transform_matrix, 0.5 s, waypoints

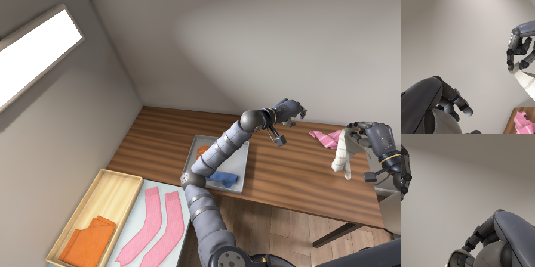R 585 -135 362, 75 36 -56, 56 13 82, 0, tips 16 40 124, 17 54 125, 7 45 63, -10 43 56, -22 42 51. L 593 44 382, 35 -45 -82, -51 64 -57, 12, tips 15 -28 125, 15 -65 126, 6 -44 74, -10 -40 66, -22 -39 59. Base. Camera 54 213 972, 58 24 -78, 21 -97 -14
right matrix: -0.368 0.556 0.745 0.585 0.924 0.133 0.358 -0.135 0.100 0.821 -0.563 0.362; gripper: 0.000; thumb: 0.016 0.040 0.124; index: 0.017 0.054 0.125; middle: 0.007 0.045 0.063; ring: -0.010 0.043 0.056; little: -0.022 0.042 0.051
left matrix: -0.782 -0.513 0.355 0.593 -0.624 0.642 -0.447 0.044 0.002 -0.570 -0.821 0.382; gripper: 0.012; thumb: 0.015 -0.028 0.125; index: 0.015 -0.065 0.126; middle: 0.006 -0.044 0.074; ring: -0.010 -0.040 0.066; little: -0.022 -0.039 0.059
base: 0.000 0.000 0.000

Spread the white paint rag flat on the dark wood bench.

right matrix: -0.370 0.555 0.745 0.585 0.924 0.133 0.360 -0.135 0.100 0.821 -0.561 0.362; thumb: 0.018 0.068 0.110; index: 0.021 0.029 0.110; little: -0.021 0.042 0.051
left matrix: -0.781 -0.504 0.369 0.554 -0.625 0.628 -0.464 0.088 0.002 -0.593 -0.805 0.359; gripper: 0.015; thumb: 0.015 -0.026 0.125; index: 0.015 -0.068 0.125; little: -0.021 -0.039 0.059
